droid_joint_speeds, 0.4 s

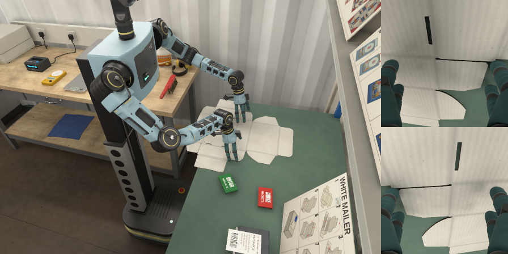R joints 41 10 -71 72 32 -67 -28, 498 12 887, 27 13 -96, 1 99 14, 112, tips 18 -66 131, 19 66 131, -19 66 131, -19 -66 131. L joints 20 39 -34 83 47 -65 -74, 511 277 887, 25 -15 -96, 10 99 -13, 112, tips 19 66 131, 19 -66 131, -19 -66 131, -19 66 131. Torso joints 874. Base. Camera 563 -888 1846, -22 71 -67, 97 25 -6

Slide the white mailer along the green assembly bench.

[0.03, 0.13, 0.02, 0.36, 0.06, -0.23, -0.01, 0.05, 0.000, 0.015, 0.004, 0.000, -0.018, 0.004, 0.000, -0.018, 0.004, 0.000, 0.018, 0.004, 0.04, 0.05, -0.02, 0.28, -0.04, -0.31, 0.22, 0.00, 0.000, 0.000, 0.000, 0.000, 0.000, 0.000, 0.000, 0.000, 0.000, 0.000, 0.000, 0.000, 0.000, 0.000, 0.000, 0.000]
